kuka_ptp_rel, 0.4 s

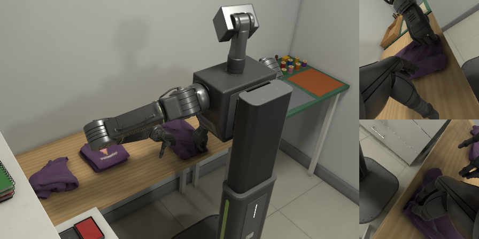R joints 43 34 -98 130 34 -73 13, 217 -29 23, -2 -32 -95, 6 95 -32, 0, tips 13 34 103, 17 47 105, 3 48 104, -10 44 102, -23 46 92. L joints 54 72 -107 139 33 -32 14, 260 147 59, 0 0 -100, -35 94 0, 81, tips 13 11 103, 18 -89 104, 4 -90 105, -10 -90 102, -24 -88 86. Torso joints 761. Base. Camera -800 892 1181, 64 -49 -59, -59 -81 3

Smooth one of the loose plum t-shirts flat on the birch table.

R: PTP_REL {A1 -1.22, A2 4.33, A3 0.62, A4 1.93, A5 -1.92, A6 7.53, A7 -1.67}
R: GRIP(17.0)
R: SET_thumb({thumb_x -1.0, thumb_y -12.1, thumb_z 1.5})
R: SET_index({index_x 0.1, index_y 9.4, index_z 0.8})
R: SET_middle({middle_x -0.1, middle_y 6.8, middle_z 0.7})
R: SET_ring({ring_x 0.0, ring_y 6.6, ring_z -0.1})
R: SET_little({little_x 0.0, little_y 7.3, little_z 0.0})
